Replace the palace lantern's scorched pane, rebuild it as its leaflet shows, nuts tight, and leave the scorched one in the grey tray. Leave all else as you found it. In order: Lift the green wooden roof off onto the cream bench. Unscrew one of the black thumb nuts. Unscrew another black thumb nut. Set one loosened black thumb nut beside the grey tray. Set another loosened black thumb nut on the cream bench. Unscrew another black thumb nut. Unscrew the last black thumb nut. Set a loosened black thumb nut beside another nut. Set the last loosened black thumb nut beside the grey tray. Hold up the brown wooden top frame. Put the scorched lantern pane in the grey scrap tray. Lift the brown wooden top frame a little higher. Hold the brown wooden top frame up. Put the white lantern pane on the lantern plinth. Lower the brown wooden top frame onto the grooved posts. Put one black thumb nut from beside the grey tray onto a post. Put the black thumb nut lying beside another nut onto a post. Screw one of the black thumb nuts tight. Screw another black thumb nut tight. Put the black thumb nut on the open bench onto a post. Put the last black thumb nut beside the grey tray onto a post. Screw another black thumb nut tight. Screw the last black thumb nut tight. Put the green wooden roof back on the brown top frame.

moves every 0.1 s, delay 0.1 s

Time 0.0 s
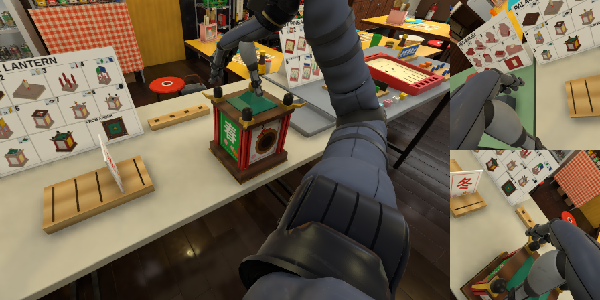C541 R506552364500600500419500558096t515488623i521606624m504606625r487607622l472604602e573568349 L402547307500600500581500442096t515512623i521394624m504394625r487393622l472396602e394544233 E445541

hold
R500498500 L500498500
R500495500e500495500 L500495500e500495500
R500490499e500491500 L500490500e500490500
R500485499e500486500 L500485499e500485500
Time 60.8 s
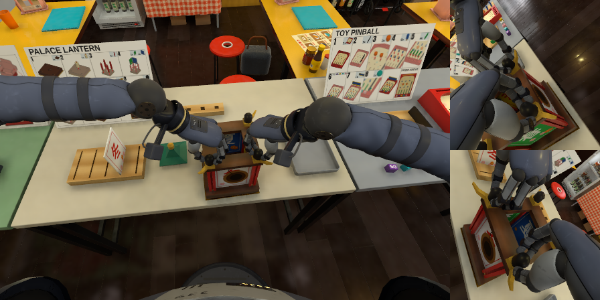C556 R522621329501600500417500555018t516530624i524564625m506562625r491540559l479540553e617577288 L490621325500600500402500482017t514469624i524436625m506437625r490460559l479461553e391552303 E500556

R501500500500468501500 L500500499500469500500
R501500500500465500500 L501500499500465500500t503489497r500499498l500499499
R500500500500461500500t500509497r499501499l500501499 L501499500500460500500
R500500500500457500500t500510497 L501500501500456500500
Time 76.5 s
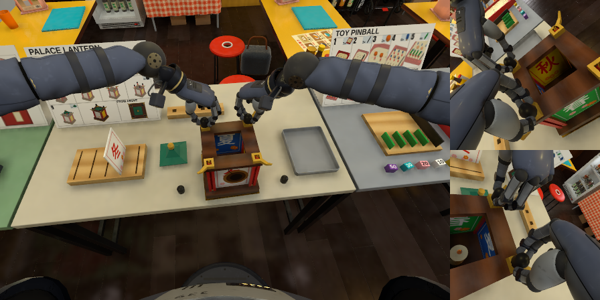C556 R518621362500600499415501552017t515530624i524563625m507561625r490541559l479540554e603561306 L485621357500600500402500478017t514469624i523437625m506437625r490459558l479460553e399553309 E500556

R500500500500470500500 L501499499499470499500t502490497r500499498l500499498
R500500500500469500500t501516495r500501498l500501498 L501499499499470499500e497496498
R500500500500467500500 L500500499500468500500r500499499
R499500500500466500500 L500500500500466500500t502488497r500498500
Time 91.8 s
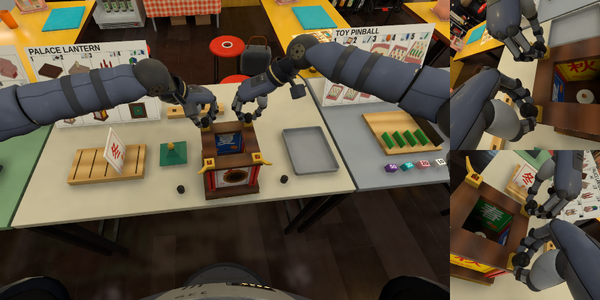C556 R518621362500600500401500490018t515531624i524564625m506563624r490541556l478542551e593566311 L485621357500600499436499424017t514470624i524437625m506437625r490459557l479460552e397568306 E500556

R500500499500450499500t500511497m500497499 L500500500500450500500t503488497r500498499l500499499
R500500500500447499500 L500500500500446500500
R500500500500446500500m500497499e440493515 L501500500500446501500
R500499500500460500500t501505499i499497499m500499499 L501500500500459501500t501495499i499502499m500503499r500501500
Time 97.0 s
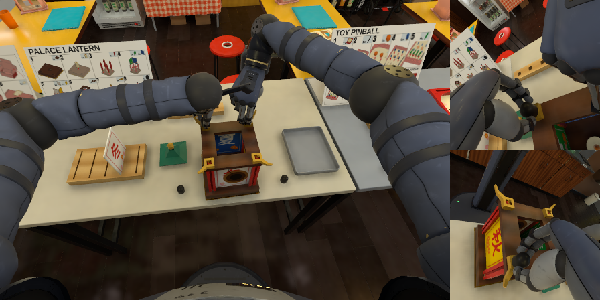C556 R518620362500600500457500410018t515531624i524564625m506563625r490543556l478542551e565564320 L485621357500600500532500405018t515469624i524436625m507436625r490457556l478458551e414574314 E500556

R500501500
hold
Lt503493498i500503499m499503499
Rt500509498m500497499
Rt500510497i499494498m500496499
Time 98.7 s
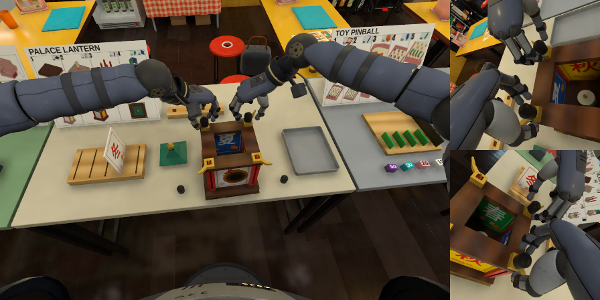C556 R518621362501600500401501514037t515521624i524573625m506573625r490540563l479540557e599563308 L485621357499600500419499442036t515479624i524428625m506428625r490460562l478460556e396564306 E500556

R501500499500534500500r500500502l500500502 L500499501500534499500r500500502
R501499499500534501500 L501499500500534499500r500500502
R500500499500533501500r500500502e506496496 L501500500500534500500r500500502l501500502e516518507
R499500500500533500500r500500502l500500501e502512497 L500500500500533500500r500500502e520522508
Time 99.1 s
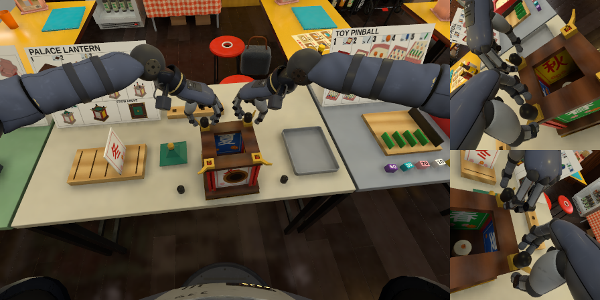C556 R518621362501600500417500556037t515521624i524573625m506573625r490540564l478540558e604558306 L485621357500600500401500483036t515479624i524428625m506428625r490460564l478460558e398566307 E500556

R499500500500535500500e498526498 L500501500500535500500
R499500501500543500500e489539500 L500501501500543500500l500501501
R501500501500552500500t500503500i500497500m500497500e478537506 L500501500500551501500t500497500i500503500m501502500
R501500501501555500500i500498500m500498500r500500499 L501500500500554501500t500496500i499501500m501501500r500500499l500501500
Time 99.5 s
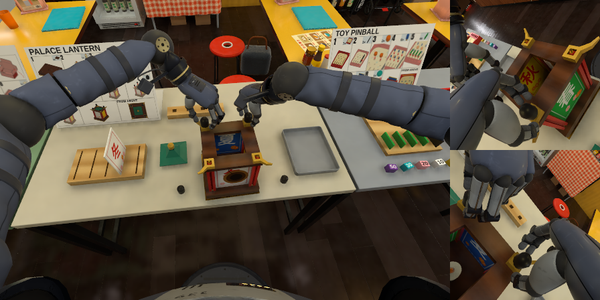C556 R518621361500600499474501597036t515521624i524572625m506572625r490540566l478540559e600572306 L485621357500600500415500552036t515479624i524428625m506428625r490460566l479461560e415571315 E500556

R500499501501550499500i500497500m500496500r500499500l501499500 L500499500500549500500t500497500i500502500m500503500r500501500
R499499500500529499500t500509500i500490500m500489500 L500499500500529500500t500490500i500510500m500510500r500501500
Rt500510500i500489500 L499499500t500490500m500511500r500500501
Rt500509501i500495500m500495500 Lt500499500i500502500m500501500r500499500
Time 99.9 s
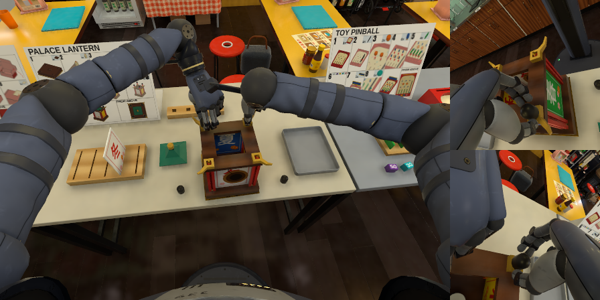C556 R518621362499600500520500598020t515528624i524564626m506563626r490540566l479539559e590575310 L485620357501600499447501585020t515471624i524436625m506436625r490460566l479461559e428569319 E500556

Rt500499500m500499499r500501500 Lt500498499m500497500r500499499l500499499
Rt500504498i499498499m500497498r500501499 L500500500500499501500t501493497i499500499m500499499r500500497l501499498
R500500500500495500500t501508497i499494498m500494497r500500497l500500498 L500500500500494501500t501490497i499503499m500503499r500500497l501499497
R500500500500476500500t501512496i499493498m500493497r500500497l501500497 L500500500501476500500r500500497
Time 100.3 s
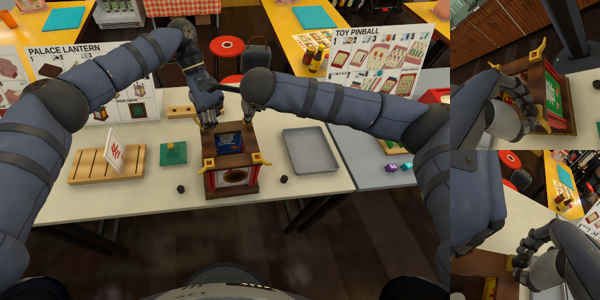C556 R518621362500600500519500598020t515528624i524564625m506562625r490540566l479539559e590575310 L485620357500600500446500584020t515469623i524434625m506434625r490460564l479461558e428569319 E500556

R500500499500458500500m500494498r500500497e530489487 L500500500501458500500t501491498i499506499m500505499r500500497l500500498e457506486
R500499498500451500500t500512497r500500497l501501497 L499499499500451500500r500500497l500500498
R500499499500451500500r500500497 L500499499500451499500r500500497l500500498
R501500500500455501500i499493498r500500497l500500498e516485493 L500500500500455499500t502489497m499505498r500500497l501499498e461499481
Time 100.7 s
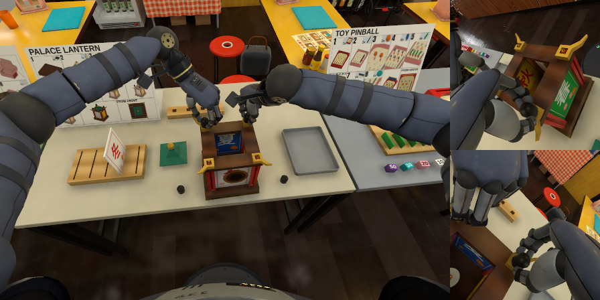C556 R518621362501600500451501587018t516529624i524563625m506561625r491540561l480540555e602571305 L485621357499600500404499529019t515469624i524435625m507436625r490460561l479460555e409572312 E500556

R501500501500459501500r500500497l500500498 L500500500500459499500l500499498
R501499500500461501500 L500499500501461499500r500499497l500499498
R500499500500461501500 L500500499501462499500
R500500500500461501500t499511497r499501498l500501498 L500500499500462499500
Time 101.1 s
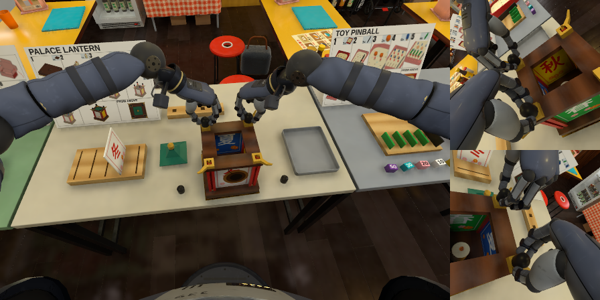C556 R518621362501600500410500543018t516529624i524563625m506561625r491540559l479540553e603568305 L485621357500600500405500469018t515469624i524435625m506436624r490459557l479459552e397569306 E500556

R500500500499462500500 L501499499500461500500i499506498r500499499l500499499
R500500500500462500500 L501499500500461500500
R500500500500460500500 L500500500500460500500
R500500500500456500500t499509498i498495499m500496499r500502499l500501499 L500500500500456500500r499499499l500500499
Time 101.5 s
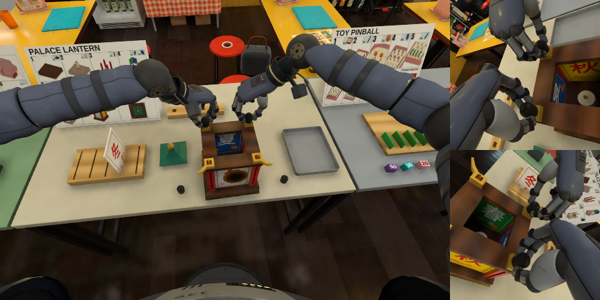C556 R518621362500600500401500485018t516529624i524563625m506561625r490541557l479540552e593571310 L485621357500600500439500421018t515469624i523436625m506436624r490458557l478458551e396569305 E500556

R500499500500457500500t499511497i498494499m500495499e460495519 L500499501500457500500
R500499500500467500500 L500499501500467500500
R500498500500476499500t500510497i499494498r500501499 L501498500500476500500
R500498500500480499500e478491508 L501497499500479501500
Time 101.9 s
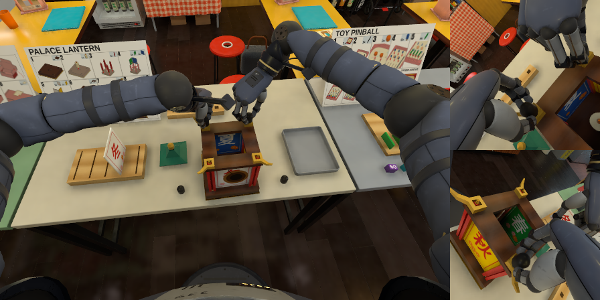C556 R518621361500600500422500438018t515529624i524563626m507562626r490542556l478541551e579569316 L485620357501600500487500401018t515469624i523435625m506436624r490458556l478458551e404573309 E500556

R500497500501481500500 L500497499500480501500
R500496500500481500500t501511497 L499497500500481500500
R500496500500481499500 L499497500499481500500
R500496500500481499500t501512497m499494497 L500496500499481501500
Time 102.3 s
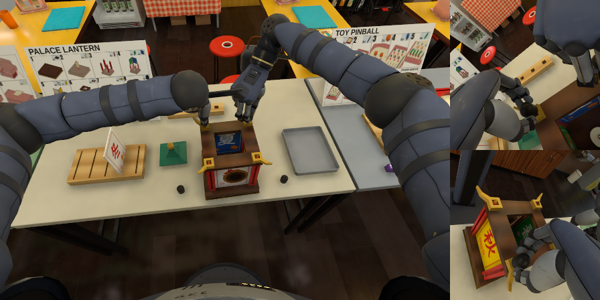C556 R518619362500600500444500417018t515529624i524562625m507562626r490543556l478541551e570566319 L485618357501600500517500401018t515469624i523435625m506436624r490458556l478458551e410575312 E500556

R500497500500484500500 L501496500500484501500
R500498500500491500500 L501498500500491500500
hold
hold
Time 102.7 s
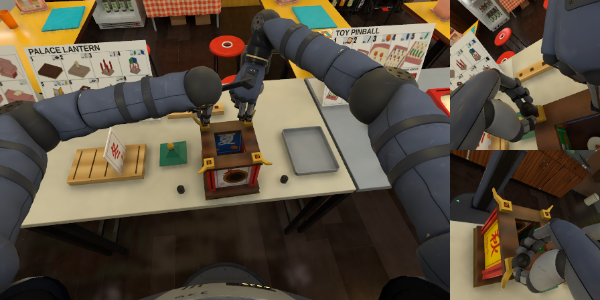C556 R518618362500600500457500410018t515529624i524562625m506561625r490543556l478541551e565565320 L485618357500600500532500405018t515469624i523435625m506436624r490458556l478458551e415576313 E500556

Lt500489497r500499500
hold
R501497500500502500500 L500497499500502501500
R501489500500508500500 L499487498500507501500
R505484500500516500500e523492498 L493481495500512500500
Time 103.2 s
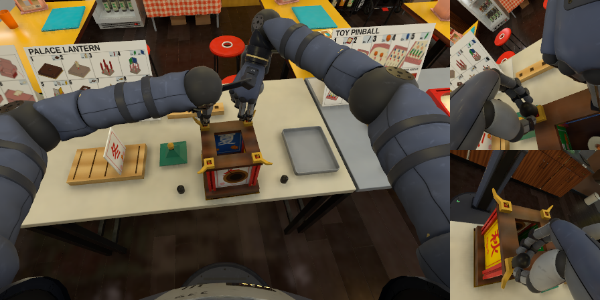C556 R518617362500600500455500411018t515529624i524562625m506561625r490543556l478541551e567564320 L485616357499600500529500404018t515469623i523435625m506436624r490457556l478458551e414574313 E500556

R514484501500523500500 L479484486500519499500
R524488503500527500500 L467491477500523500500e446488473
R532494504500529500500 L461496472500524500500
R536498504500530500500 L459499471500524500500
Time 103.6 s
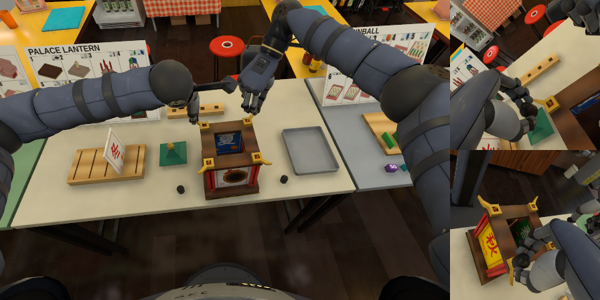C556 R526611363500600500426500433018t515529624i524562625m506561625r490543556l478541551e585563315 L475611350499600500500500400018t515469623i523435625m506436624r490457556l478458551e393569302 E500556

R538500505500530501500 L459500471500524500500
R538501505500529501500 L459500472499524499500
R534505504500529500500e538499476 L459501472499524499500
R527513503500526500500 L461506474500522500500
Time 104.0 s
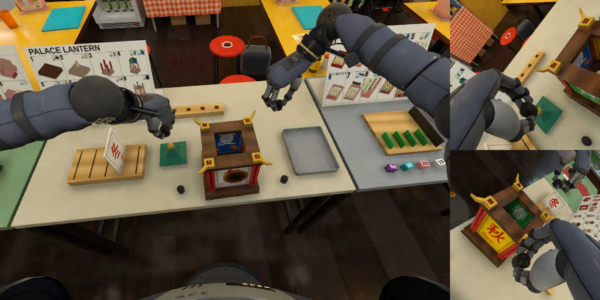C556 R542611365500600500404500473018t515529624i524562625m506561625r490543556l478541551e603564305 L456611337500600500464500407018t515469623i523435625m506436624r490457556l478458551e371564278 E500556

R519526503501515500500 L468519479500518500500
R513539503m500496499 L477533485499513500500
R506545502500501500500 L488543494499506500500
R502547502 L497548500
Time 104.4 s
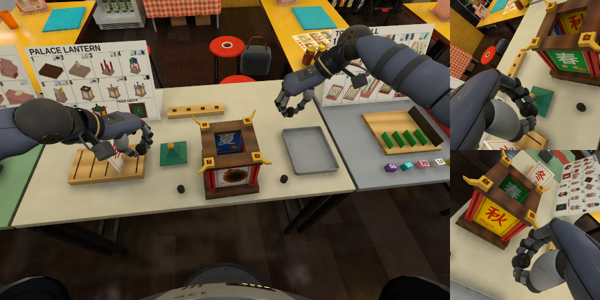C556 R550624366500600500400500492018t515529624i524563625m506561625r490543556l478541551e607570302 L444621329500600500442500418018t515469623i523435625m506436624r490457556l478458551e365563264 E500556

R500547501e491518501 L500550501
R500547499 L500550499
R499546499m500494497 L500549498
R499546499 L500548499e507518508
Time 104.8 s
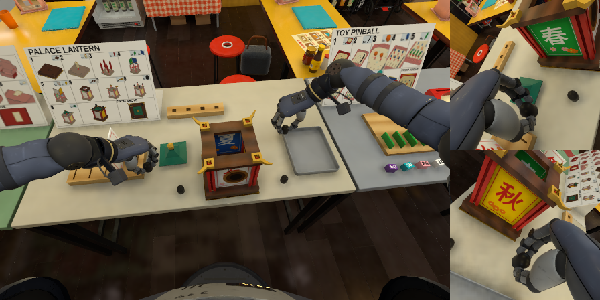C556 R550646366500600500400500492018t515530624i524563625m506562626r490543556l478541551e602580302 L444643329500600500442500419018t515469623i523435625m506436624r490457556l478458551e367571266 E500556

R499545500 L499548500
R500542500 L500545501
R501532500 L501536500
R501522500 L500525500
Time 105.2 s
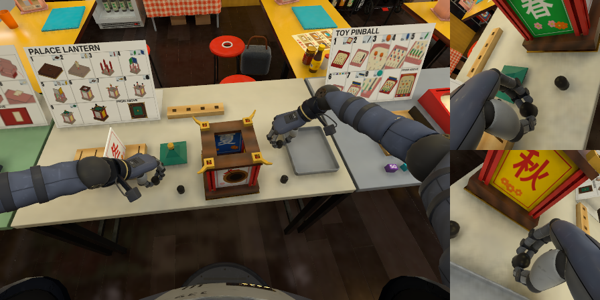C556 R550665366500600500400500492018t515530624i524563625m506561625r490543556l478541551e594589302 L444664329500600500442500419018t515469623i523435625m506436624r490457556l478458551e371580268 E500556

R500516499 L500517499500501500500
R500511499t500507498i500496499m500497499 L500512499t500493498i500504499m500503499
R501506500t500502500i500499500m500499500 L500506500501500500500t500498500i500501500m500501500
Rt500499500i500501500m500501500 Lt500501500i500499500m500499500
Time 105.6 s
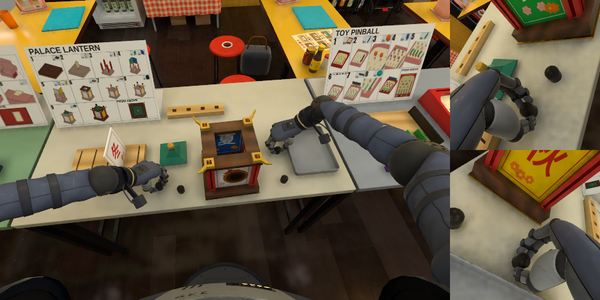C556 R550671366500600500400500492018t515529624i524563625m506562625r490543556l478541551e591591302 L444671329500600500441500419018t515469624i524435625m506436624r490457556l478458551e373583269 E500556

R500500500t500498500i500503500m500503500 L500500500t500502500i500497500m500497500
Rt500497500i500504500m500504500 Lt500503500i500496500m500496500
Rt500495500i500506500m500507500r500500501l500500501 Lt500506500i500494500m500494500r500501501l500500501
Rt500493500i500507500m500509500r500499504l500499503 Lt500507500m500495500r500502503l500501504
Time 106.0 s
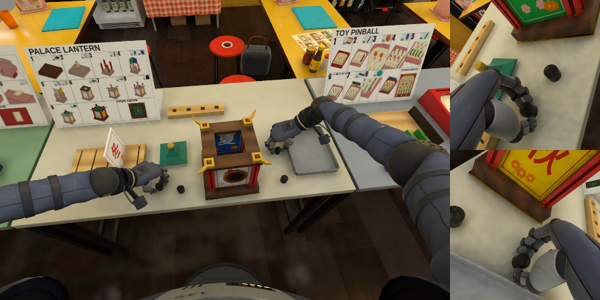C556 R550672366500600500400500492024t515527624i524566625m506565625r490543556l478541551e591591302 L444671329500600500442500419024t515472624i524432625m506433625r490457556l478458551e373583269 E500556

Rt500492500r500497505l501497504 Lt500506500m501496500r500501503l500501503
Rt501493500r500498506l501498505 Li500498500r500502506l501502505
Rt501495500l500499503 Lt500502501r500500504l501501502
Ri500501500l500500502 Lm500499501r500501503
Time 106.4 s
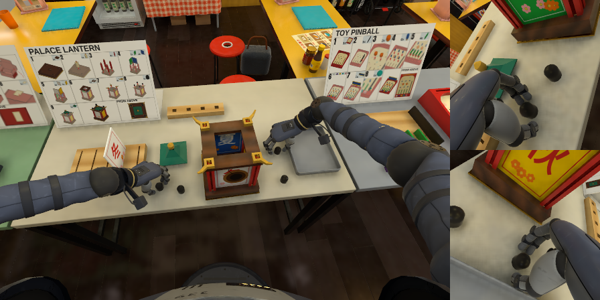C556 R550672366500600500400500492038t515519624i524572625m506573625r490540561l479539555e591591302 L444671329500600500442500419035t514478624i524428625m506428625r490459560l478460554e373583269 E500556

R500498500r500500502l500500502e501496502 L500497500r500500502l500500502
R500490500r500500502 L500487500r500500502
R500480500t500502500r500500502l501500502 L500474500r500500502
R500468500500502500500t500503500r500500502 L500461499500504500500r500500502l501500502
